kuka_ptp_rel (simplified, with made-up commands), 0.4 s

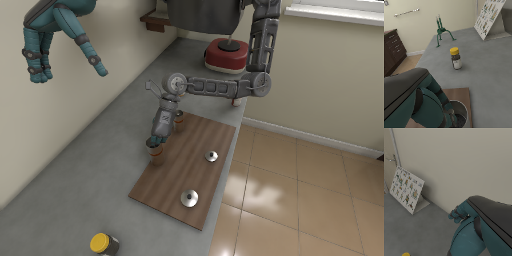R joints 104 10 -85 65 58 -99 125, 698 -45 503, 39 25 -89, 41 -91 -7, 96, tips 15 -12 123, 21 106 124, 4 106 125, -13 107 122. L joints 31 13 -49 98 2 -79 77, 570 -1 155, 12 -31 -94, -94 -34 -1, 0, tips 15 -36 125, 16 -58 126, 6 -45 63, -10 -43 56. Torso joints 539. Base. Camera 890 261 681, -62 -22 -76, -34 94 1

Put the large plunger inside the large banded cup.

L: PTP_REL {A1 -0.62, A2 0.06, A3 -0.23, A4 -0.73, A5 -0.53, A6 1.17, A7 0.28}
L: GRIP(0.0)
